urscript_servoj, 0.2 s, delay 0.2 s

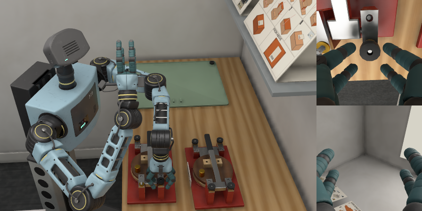R joints 65 28 -25 112 -1 29 120, 349 -69 680, -25 60 76, 29 -70 66, 99, tips 19 -58 131, 19 58 131, -19 58 131, -19 -58 131. L joints 91 -3 -92 68 92 -85 -89, 475 -101 124, 2 -6 -100, 94 34 0, 38, tips 19 27 131, 19 -27 131, -19 -26 131, -19 26 131. Torso joints 730. Base. Camera 806 -1008 1282, -27 73 -63, 94 35 0
servoj([1.1363, 0.4812, -0.4431, 1.9487, -0.0146, 0.4977, 2.0918]) # right
rq_move(28) # right
set_thumb([0.019, -0.058, 0.131]) # right
set_index([0.019, 0.058, 0.131]) # right
set_middle([-0.019, 0.058, 0.131]) # right
set_ring([-0.019, -0.058, 0.131]) # right
servoj([1.5882, -0.0571, -1.6017, 1.1850, 1.5973, -1.4809, -1.5485]) # left
rq_move(169) # left
set_thumb([0.019, 0.027, 0.131]) # left
set_index([0.019, -0.027, 0.131]) # left
set_middle([-0.019, -0.026, 0.131]) # left
set_ring([-0.019, 0.026, 0.131]) # left
set_torso([0.730])
set_base([0.000, 0.000, 0.0000])

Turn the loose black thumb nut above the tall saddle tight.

servoj([1.1403, 0.4808, -0.4441, 1.9463, -0.0145, 0.4969, 2.0932]) # right
set_middle([-0.019, 0.057, 0.131]) # right
servoj([1.5909, -0.0616, -1.6018, 1.1747, 1.5965, -1.5435, -0.4734]) # left
rq_move(212) # left
set_thumb([0.019, 0.017, 0.131]) # left
set_index([0.019, -0.016, 0.131]) # left
set_middle([-0.019, -0.018, 0.131]) # left
set_ring([-0.019, 0.018, 0.131]) # left
set_torso([0.729])
set_base([0.000, 0.000, -0.0002])
